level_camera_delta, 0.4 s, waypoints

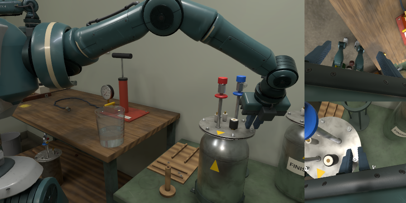R 309 247 573, 5 85 52, 100 -1 -9, 14. L -548 56 982, 0 100 0, 99 0 11, 110. Base. Camera 1231, 0 29 96, 100 0 0

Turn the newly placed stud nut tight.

R491499475 L500500500 B500500500
